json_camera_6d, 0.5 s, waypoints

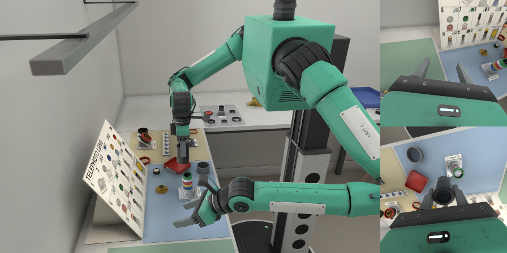R -29 93 1158, 1 90 45, 9 44 -89, 49. L -22 265 879, -76 40 51, 33 -43 84, 70. Base. Camera 776, -1 -90 -44
{"right": {"position": [-0.029, 0.093, 1.158], "rotation": [0.996, -0.049, 0.074, 0.088, 0.443, -0.892], "gripper": 0.049}, "left": {"position": [-0.022, 0.265, 0.879], "rotation": [-0.555, -0.809, -0.191, 0.332, -0.426, 0.842], "gripper": 0.070}, "base": [0.000, 0.000, 0.000]}

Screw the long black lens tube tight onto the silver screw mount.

{"right": {"position": [-0.029, 0.109, 1.143], "rotation": [0.983, -0.095, 0.156, 0.182, 0.433, -0.883], "gripper": 0.039}, "left": {"position": [-0.022, 0.265, 0.879], "rotation": [-0.555, -0.810, -0.191, 0.332, -0.426, 0.842], "gripper": 0.070}, "base": [0.000, 0.000, 0.000]}
